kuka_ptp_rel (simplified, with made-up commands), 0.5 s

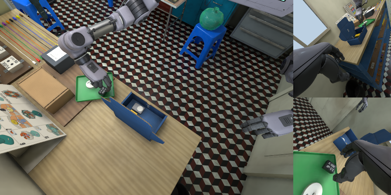R joints 27 37 67 72 -96 -104, 507 -464 897, 21 0 -98, -1 100 0, 69, tips 15 5 125, 24 89 125, 5 88 126, -11 40 66, -27 37 59. L joints -6 19 131 50 -78 -30, 419 201 973, 16 -19 -97, -62 74 -25, 45, tips 15 -17 124, 23 -77 125, 5 -77 125, -11 -40 66, -27 -38 59. Torso joints 520. Base. Camera 750 -130 1506, -42 -15 -89, -45 89 6

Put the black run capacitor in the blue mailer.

R: PTP_REL {A1 1.34, A2 -2.56, A3 -8.09, A4 -3.09, A5 2.90, A6 -6.41}
R: GRIP(49.0)
R: SET_thumb({thumb_x 0.0, thumb_y 8.4, thumb_z 0.0})
R: SET_index({index_x -0.7, index_y -9.6, index_z 0.0})
R: SET_middle({middle_x 0.0, middle_y -10.7, middle_z 0.0})
L: GRIP(45.0)
